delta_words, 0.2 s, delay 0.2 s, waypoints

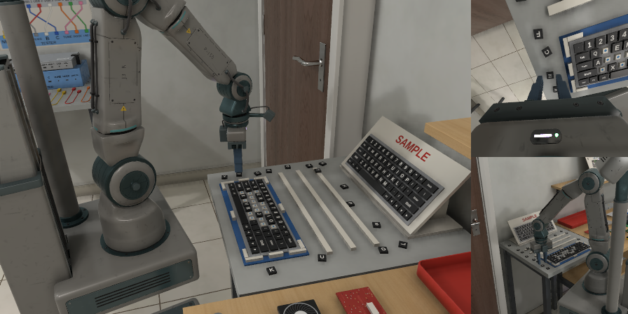R -15 487 946, 0 100 0, -1 0 -100, 26. Base. Camera 518, -2 44 90, 100 5 0

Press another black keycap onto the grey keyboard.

R near 1 tipaway 0 B500500500
